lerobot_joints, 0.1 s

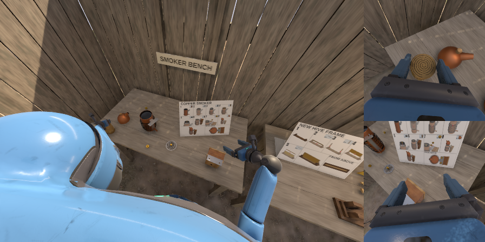R joints 5 -4 121 37 -83 136, 511 -120 256, 53 55 -64, 72 -70 0, 94. L joints 67 33 46 26 -33 146, 401 834 122, 50 57 -65, 75 -66 0, 66. Torso joints 835. Base. Head 23 52. Camera 99 29 904, 57 24 -79, 39 -92 0
{"right_j1.pos": 5.0, "right_j2.pos": -3.6, "right_j3.pos": 121.3, "right_j4.pos": 36.7, "right_j5.pos": -82.5, "right_j6.pos": 136.0, "right_grip.pos": 100, "left_j1.pos": 67.0, "left_j2.pos": 33.1, "left_j3.pos": 45.8, "left_j4.pos": 25.9, "left_j5.pos": -33.4, "left_j6.pos": 145.8, "left_grip.pos": 71, "t1.pos": 834.8, "forward.pos": 0.0, "left.pos": 0.0, "turn_left.pos": 0.0, "pan.pos": 22.7, "tilt.pos": 52.2}

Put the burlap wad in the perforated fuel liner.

{"right_j1.pos": 5.0, "right_j2.pos": -3.6, "right_j3.pos": 121.3, "right_j4.pos": 36.7, "right_j5.pos": -82.5, "right_j6.pos": 136.0, "right_grip.pos": 100, "left_j1.pos": 67.0, "left_j2.pos": 32.8, "left_j3.pos": 46.7, "left_j4.pos": 25.4, "left_j5.pos": -34.0, "left_j6.pos": 146.3, "left_grip.pos": 60, "t1.pos": 834.8, "forward.pos": 0.1, "left.pos": 0.1, "turn_left.pos": 0.0, "pan.pos": 22.7, "tilt.pos": 52.2}
